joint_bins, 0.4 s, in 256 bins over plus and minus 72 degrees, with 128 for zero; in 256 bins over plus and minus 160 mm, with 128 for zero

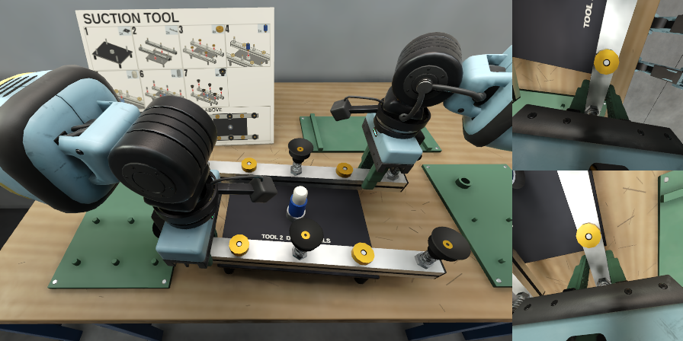R joints 119 46 -87 109 -89 93 -23, 488 -213 926, 0 0 -100, 100 -7 0, 30. L joints 118 28 -85 129 92 -93 7, 348 74 927, 0 0 -100, -100 7 0, 30. Torso joints 384. Base. Head 0 50. Camera 202 0 1282, 64 0 -76, 0 -100 0

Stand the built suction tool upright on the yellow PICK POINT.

131 118 130 124 131 131 131 0 131 138 133 135 135 125 129 1 128 128 128 128 128 128
